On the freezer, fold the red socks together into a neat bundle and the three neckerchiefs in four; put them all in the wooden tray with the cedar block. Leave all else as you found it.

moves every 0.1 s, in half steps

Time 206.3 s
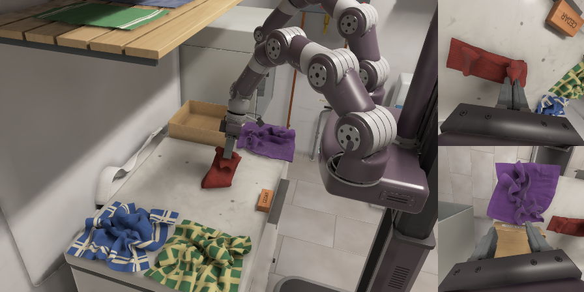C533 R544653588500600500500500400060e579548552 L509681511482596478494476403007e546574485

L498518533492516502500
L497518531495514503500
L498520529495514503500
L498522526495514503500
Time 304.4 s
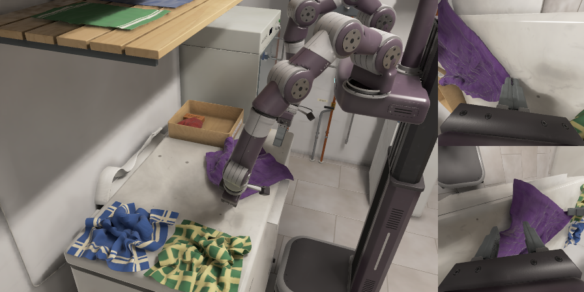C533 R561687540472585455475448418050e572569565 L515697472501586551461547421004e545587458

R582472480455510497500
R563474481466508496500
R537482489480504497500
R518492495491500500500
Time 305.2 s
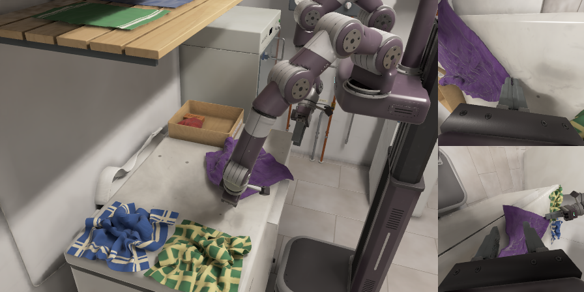C533 R575682536470571436470429436050e579573573 L515697472501586551461547421004e545587458

hold
R498496496503502494490e514484488 L493496499497500504500
R491494491507504487500 L481494499496500505500
R488492486510506485500e513468470 L474494498494502506500
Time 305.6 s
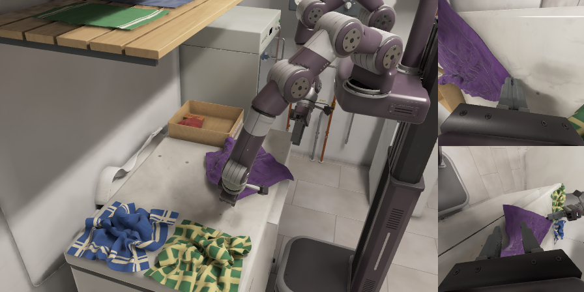C533 R574681535473573438466432435040e581570570 L513697472499587550460545420004e545587459

R485492485509506484500 L472494499492502507500
R484492484511506483500 L471494498491500509500
R484492484511506483500 L471494498493502508500
R481492483511506483500 L470494500493502508500
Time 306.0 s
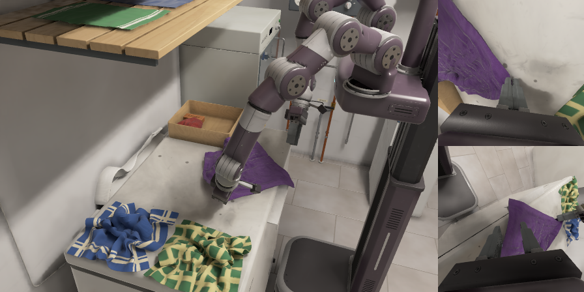C533 R570680531480581445455443432040e581563563 L506696472495589545457539419004e543586461

R481492483512506480500 L470494500491502509500
R482494480512506480500 L470494499491502509500
R481494478512506480500 L470494499491502509500
R481496478511506478500 L473494501491502509500
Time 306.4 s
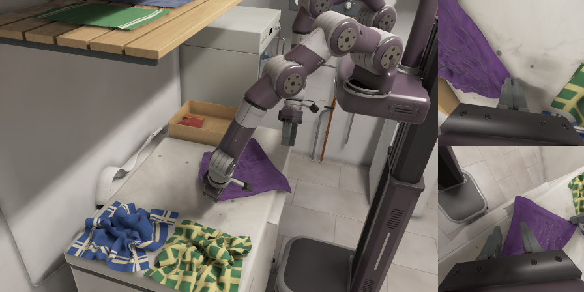C533 R565679526491588454443457430040e578559556 L499695471490591540453531417004e542586463

R479496479512508480500 L470494500491504509500
R477498479515512485500 L471496502493504508500
R476500477517514489500 L471496502493506508500
R476500477516516491500 L474496503491506509500
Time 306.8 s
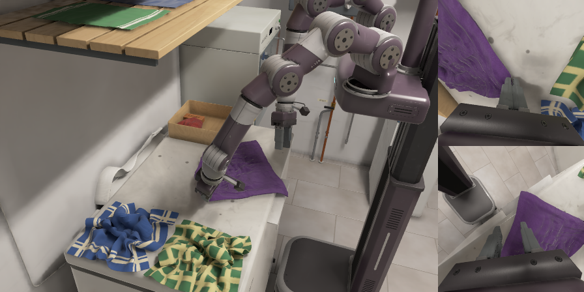C533 R559679521499593464433473431040e574557548 L492695471486593535448523417004e541586465

R474500478516518496500 L476496502491506509500
R473500476517518498500 L474494503493506508500
R475502475517518498500 L475496505493506508500
R475502475517518498500 L479496503493506508500
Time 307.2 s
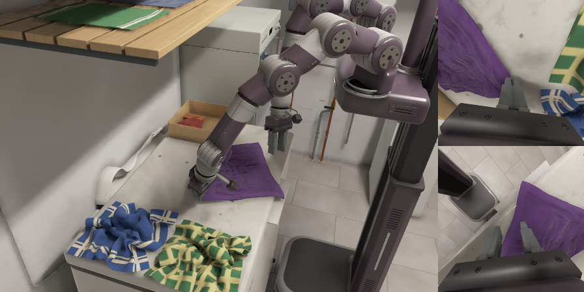C533 R553679516499597477424484437040e572557540 L486694472481594530443515419004e539587468

R475502475514518497500 L479496503495506507500
R474502478515518498500 L479496503495506507500
R472502479515516498500 L481496503493504508500
R475502480515516498500 L484496504493504508500
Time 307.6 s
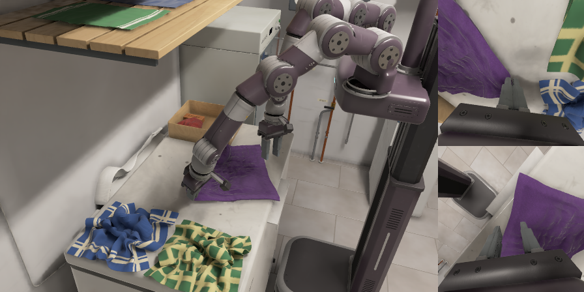C533 R547680510499599488416493446040e574560534 L481694472477594527439508421004e539588470

R478502480515516498500 L484498504495506507500
R480504481513514499500 L486498503494506506500
R481504483511512499500 L488498502496504505500
R490502490506508499500 L492496502497502504500
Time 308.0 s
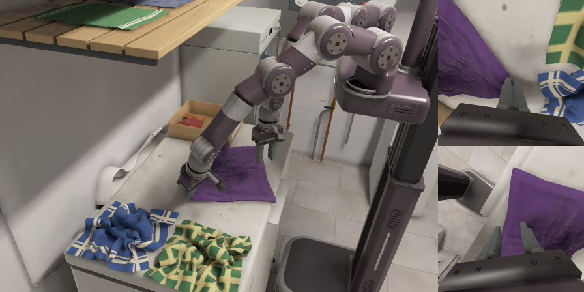C533 R542682506500600499411500455040e575567530 L477694473475594524436503423004e538589471

hold
R503498501501500502500
hold
hold
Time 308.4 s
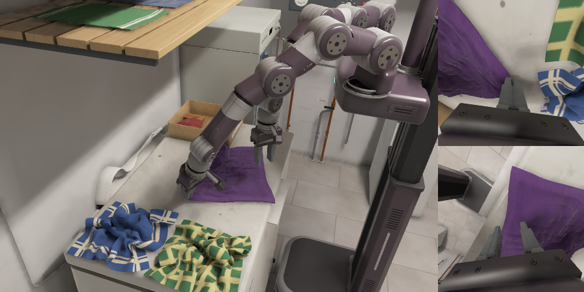C533 R542682505500600500410500456040e575568530 L477694473474594524436502423004e538589471

hold
R501498502
hold
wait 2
R502496504
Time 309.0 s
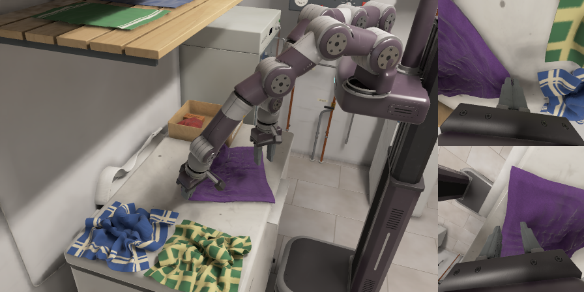C533 R541682505500600500410500456040e575568530 L476694473474594524436502423004e538589471

R503496505 L503496505 B500501500
R505498509 L505496509 B500503500
R506498511 L506498511 B500505500
R507498512 L507498512 B500507500
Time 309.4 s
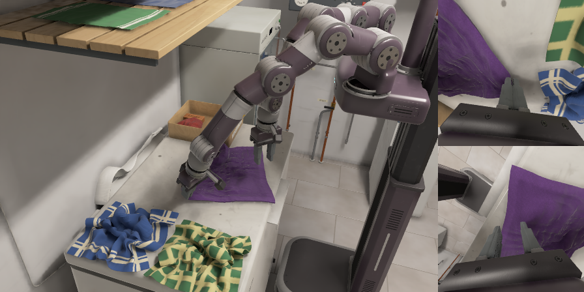C533 R541682506500600500410500456040e574567529 L476694473474594524436502423004e538589471

R508498514 L508498514 B500508500
R510498518 L510498518 B500509500
R513500523 L510496522 B500510500
R512498525 L512496525 B500512500
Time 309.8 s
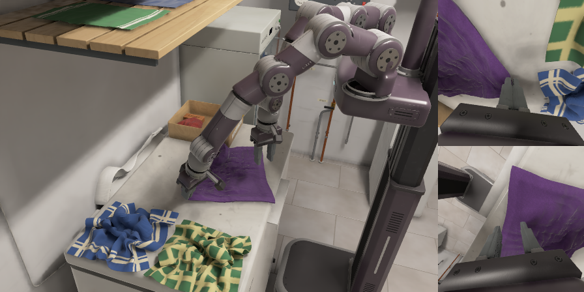C533 R542682506500600500410500456040e572565527 L476694473474594524436502423004e537588469

R510498526 L513498527 B500513500
R513498527 L513498527 B500514500
R514498529 L513496527 B500515500
R512498530 L514496529 B500515500
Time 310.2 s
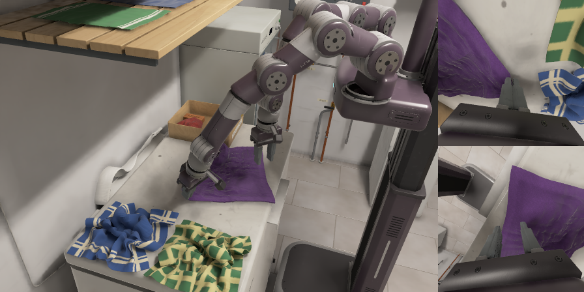C533 R542682506500600500410500456040e569562523 L477694473474594524436502423004e535586467

R512498530 L513498532 B500516500
R515498531 L513498532 B500516500
R516498532 L515498531 B500516500
R513498532 L515496531 B500516500
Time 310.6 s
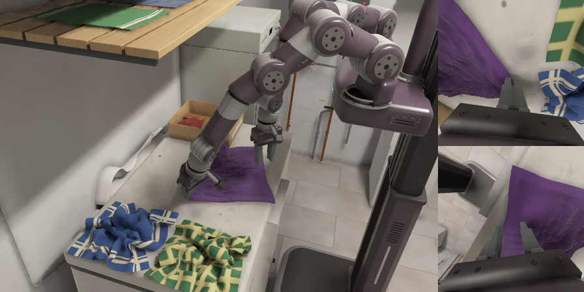C533 R542682506500600500410500456040e565560520 L477694473474594524436502423004e534584464

R513498532 L513496532 B500516500
R513498532 L514498529 B500515500
R512498530 L512498530 B500515500
R513498527 L514498529 B500514500
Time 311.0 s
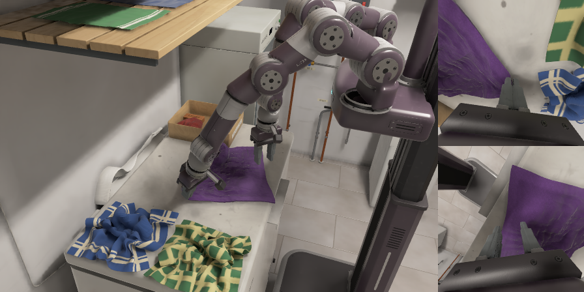C533 R541682506500600500410500456040e562558517 L477694473474594524436502423004e532583462

R513498527 L512496525 B500514500
R511498524 L511496524 B500512500
R510498522 L510498522 B500511500
R509498520 L511498519 B500510500
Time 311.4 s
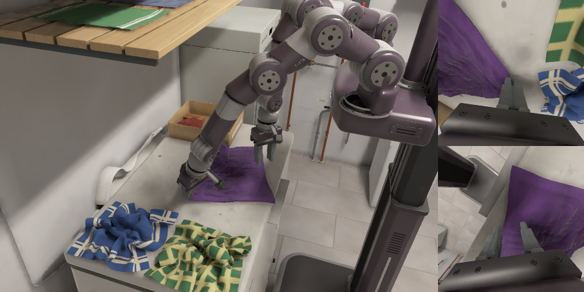C533 R541682506500600500410500456040e559557514 L476694473474594524436502423004e531583460

R510498518 L510498518 B500509500
R507498512 L508498514 B500507500
R506498511 L506496511 B500505500
R505498509 L505496509 B500503500
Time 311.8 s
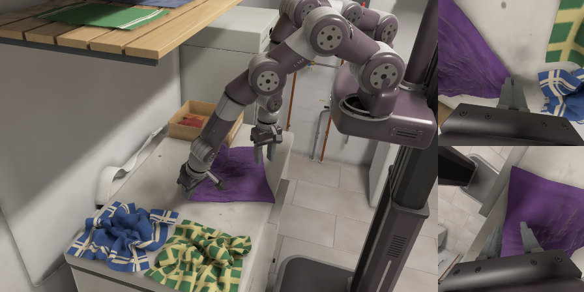C533 R541682506500600500410500456040e557556513 L477694473474594524436502423004e531582459

R506498506 B500502500
R505500504
hold
hold
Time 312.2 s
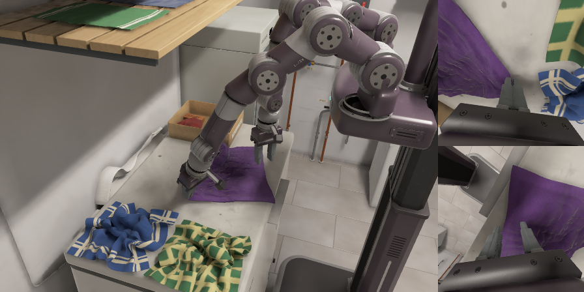C533 R542682506500600500410500456040e557556513 L477694473474594524436502423004e531582458

hold
R498500488500506500500 L495498503499504503500
R492502473500514500500 L489498504499506503500
R489502463500518500500 L484496504497508504500
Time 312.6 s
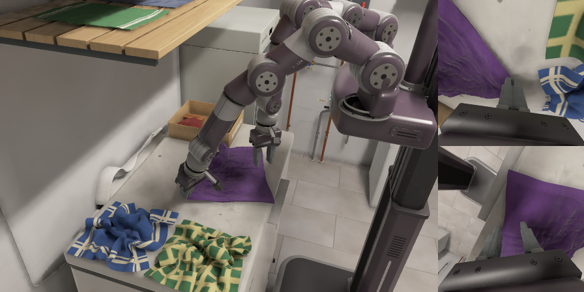C533 R540682502500600500407500462040e557557511 L475694474474593524434501425004e530583458

R489502460500518500500 L481496506497508504500
R488502458498518501500 L481496506497508504500
R486502458498520501500 L481496506498510505500
R487502457500520500500 L480498509498510505500
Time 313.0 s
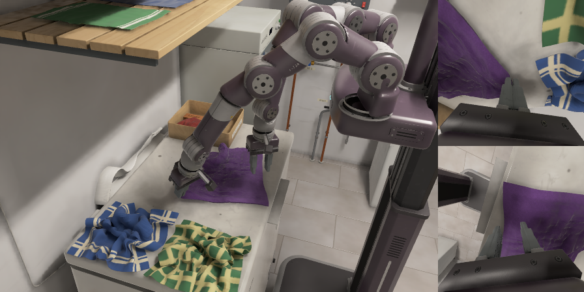C533 R537683492501600500403501477040e559560506 L470694475473593525428497430004e528585459

R486502455501520502500 L479498507498510505500
R486502458498520501500 L481496506498510505500
R487502459498518501500 L482496505497508504500
R490502465500516500500 L483496507497508504500
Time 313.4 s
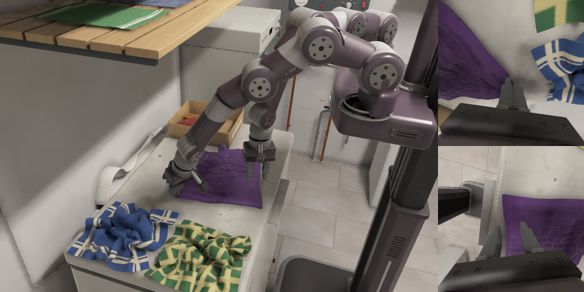C533 R534684484500600500401500490040e561564501 L465694476472593525424495435004e527587460

R491500471500514500500 L487498505497506504500
R495500482498510501500 L493498504499504503500
hold
R503498501 L503496501
hold
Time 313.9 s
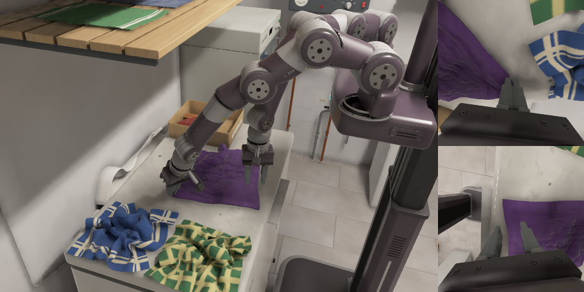C533 R532684480500600500400500497040e562567500 L463694477471592525422493438004e526588460

R503498501
hold
hold
R504498500
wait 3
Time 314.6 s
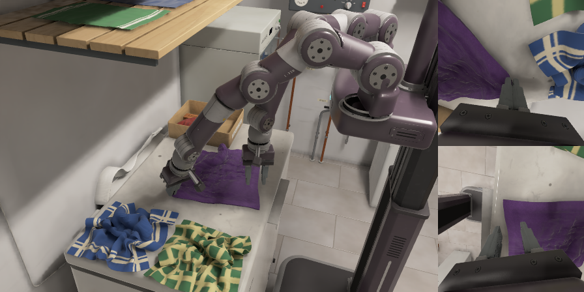C533 R532684479500600500400500497040e562566499 L463694477471592525422493438004e526588460

R495508487500506500500
R490518474501512502500
R490526469501516502500
R491534471500520500500
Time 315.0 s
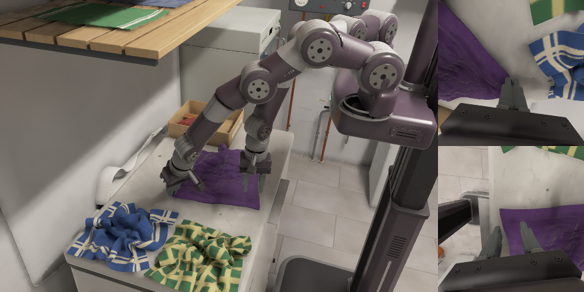C533 R530689474500600501400500507040e563573497 L463694477471592525422493437004e526588460

R496538480498520501500
R498540488498518501500
R500542496
R500540500
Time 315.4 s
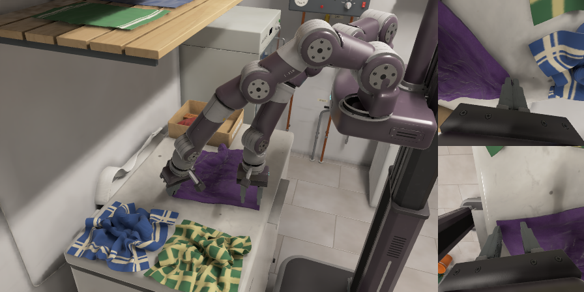C533 R529698471501600500401501517040e564585497 L463694477471592525422493437004e526588460

R503524501
R503506501
hold
hold
R504500503
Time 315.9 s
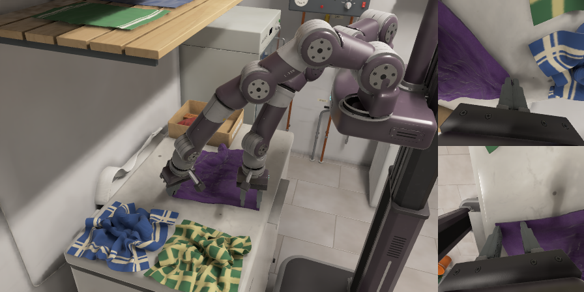C533 R529701471500600500401500517040e564589497 L463694477471592525422493437004e526588460

R504502503
R501502502
R501502502
R503504501
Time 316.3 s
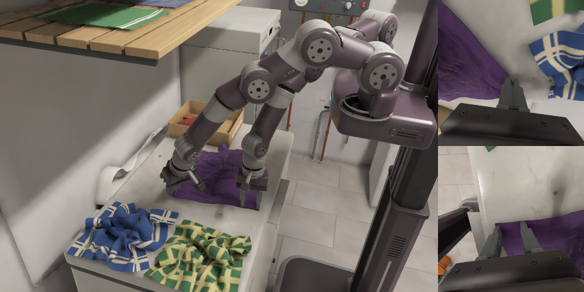C533 R529702471500600500401500517040e564590497 L463694477471592525422493437004e526588460

R503504501
hold
hold
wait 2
R501504502500502500490
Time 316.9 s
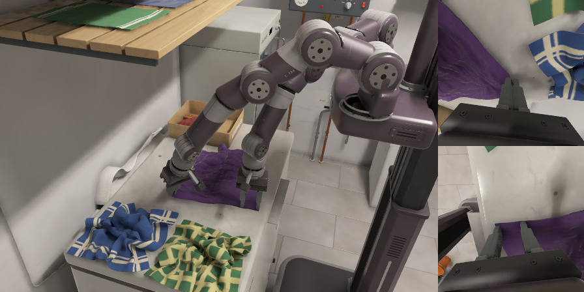C533 R529702471500600500401500517040e564590497 L463694477471592525422493437004e526588460

R499504503500502500490
R497504504500500500493
R496502505
R496504505500500500492
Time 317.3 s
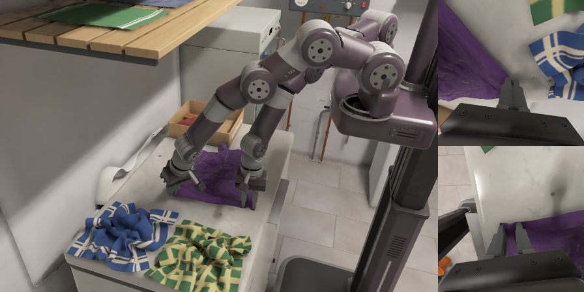C533 R527702471500600500401500517023e564591498 L463694477471592525422493438004e526588460

R496504505
R497504504500500500493
R497504504
R497502504500500500495
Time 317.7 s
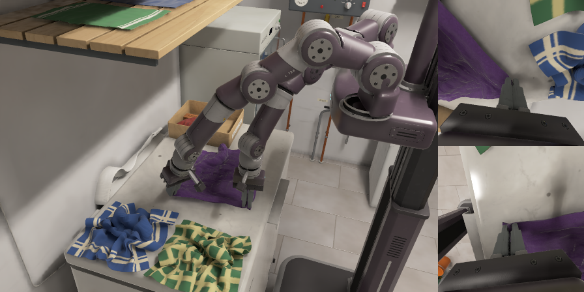C533 R526702472500600500402500517008e564592498 L463694477471592525422493438004e526588460

R495504503
hold
hold
R502504504
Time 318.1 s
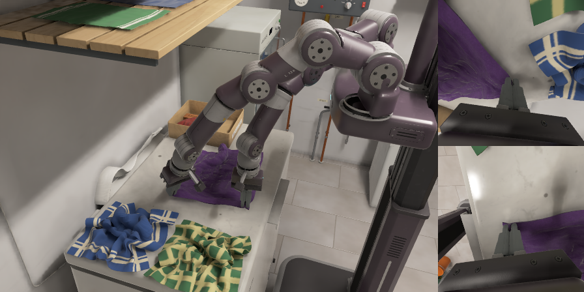C533 R525702472500600500402500517005e564593499 L463694477471592525422493438004e526588460

hold
hold
hold
R508486507500496500500 L507484501
R512468514500492500500 L513470499
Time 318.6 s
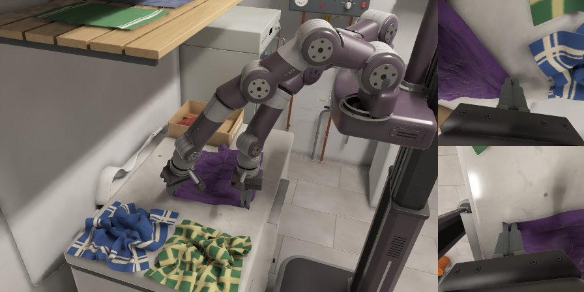C533 R525701472500600500401500516005e563591499 L464693477471592525422493438004e526587460

R516456516500490500500 L518464499502498499500
R517452518500488500500 L522462499
R517448518500486500500 L522458499503498501500
R518446520502486499500 L523458501
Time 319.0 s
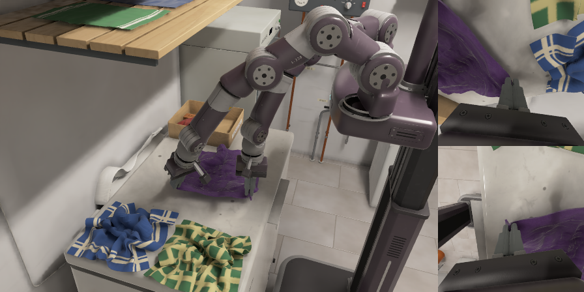C533 R528691476499600499400499507004e561576499 L467685476471592526423494436004e529578459

R519446522502486499500 L523456501502500499500
R521446525502486499500 L525454500502500499500
R522442527499486498500 L527452499502498499500
R524440530499484498500 L529448498504498498500
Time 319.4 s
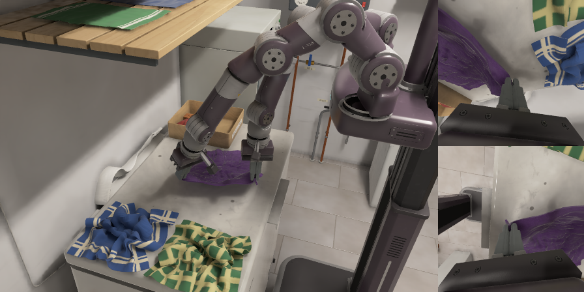C533 R532679481499600499400499497004e562561501 L472675476470592527424495435004e534568459

R526442534502480499500 L531448499504496495500
R527440536502476499500 L533446498505494493500
R528438537501476497500 L537444498507492492500
R529438541499474498500 L540442498507492492500
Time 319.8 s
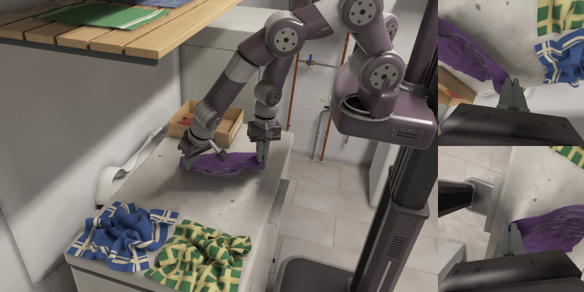C533 R536667487500600500401500483004e564546505 L478665475472592529426499433004e539556457

R530438545499474498500 L543440499507492492500
R528440546501474497500 L545440498506492490500
R528440546501472497500 L547440499506492490500
R526442547502474499500 L547442499506492490500
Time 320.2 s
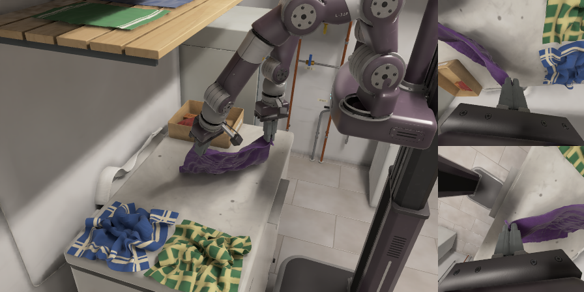C533 R543652498501600499408500461004e569532513 L489650475476592532431508428004e546543456

R523444546502474499500 L547444499506492490500
R521446546499472498500 L547446499507492492500
R515450544499472498500 L547450502506492490500
R513452543498474501500 L545452503507492487500
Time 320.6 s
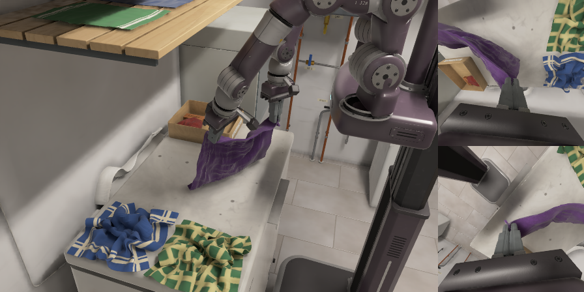C533 R547641508501600499417500444004e575521521 L499639474480591535437515424004e555533455

R512454542499474503500 L542454502506490485500
R511456540499474503500 L542456502506490485500
R510458538499474503500e518482520 L543460504505492488500e521460497
R509460536496474502500e529470532 L543460504505492488500e517458498
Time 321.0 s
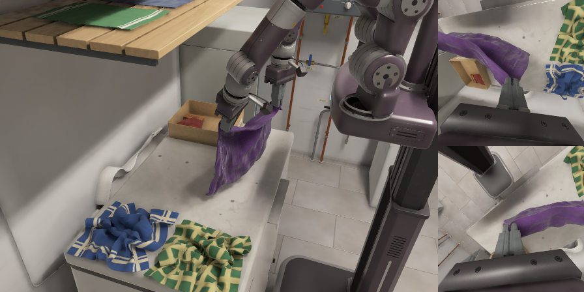C533 R549631517499600498430498429004e581513529 L508630475486592538444524420004e561524454

R508462535496476502500e520486519 L541462505504490486500e515460498
R505464534497478504500e531480526 L541464505506490485500e517466498
R504466532497478504500e530482525 L539466504505492488500e515468498
R506470531498478501500e526486522 L540470506505492488500e515470498
